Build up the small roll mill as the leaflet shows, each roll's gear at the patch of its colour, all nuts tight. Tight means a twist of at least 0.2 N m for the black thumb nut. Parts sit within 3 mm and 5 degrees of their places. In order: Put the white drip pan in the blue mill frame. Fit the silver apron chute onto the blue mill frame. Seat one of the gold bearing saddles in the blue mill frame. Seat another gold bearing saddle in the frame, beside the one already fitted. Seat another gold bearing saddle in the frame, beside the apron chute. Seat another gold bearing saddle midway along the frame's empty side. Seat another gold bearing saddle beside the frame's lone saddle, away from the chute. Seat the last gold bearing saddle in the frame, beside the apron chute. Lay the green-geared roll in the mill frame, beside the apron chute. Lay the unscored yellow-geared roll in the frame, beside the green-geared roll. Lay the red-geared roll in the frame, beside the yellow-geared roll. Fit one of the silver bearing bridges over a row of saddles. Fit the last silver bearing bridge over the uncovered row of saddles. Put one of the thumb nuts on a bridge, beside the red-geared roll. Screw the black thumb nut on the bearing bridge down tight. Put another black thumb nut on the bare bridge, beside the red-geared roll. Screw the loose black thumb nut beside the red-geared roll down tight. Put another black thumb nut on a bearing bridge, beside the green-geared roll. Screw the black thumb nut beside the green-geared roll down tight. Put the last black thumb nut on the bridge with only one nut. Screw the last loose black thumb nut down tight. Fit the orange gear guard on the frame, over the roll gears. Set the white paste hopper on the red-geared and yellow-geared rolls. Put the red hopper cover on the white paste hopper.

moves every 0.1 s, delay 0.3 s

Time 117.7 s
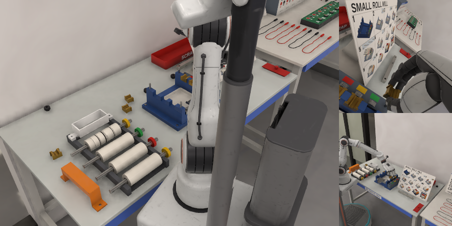C538 R541698567503600504570495572024t522544676i534589678m509590677r485561580l469559572e523590444

R497510498500500501500
R499502499
hold
hold
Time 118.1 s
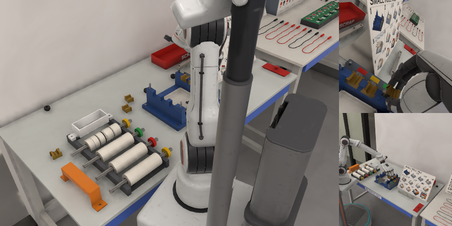C538 R535706565503600503570496571024t522544676i534589678m509590677r485561580l469559572e522591446

hold
hold
R501499499t502515496
hold
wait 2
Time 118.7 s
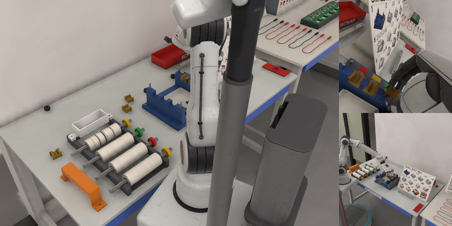C538 R535706565502600503570496571024t522544676i534589678m509590677r485561580l469559572e522591446

R500506499500501500500
R500512499499501501500
R500513499
R500507499
R500503499
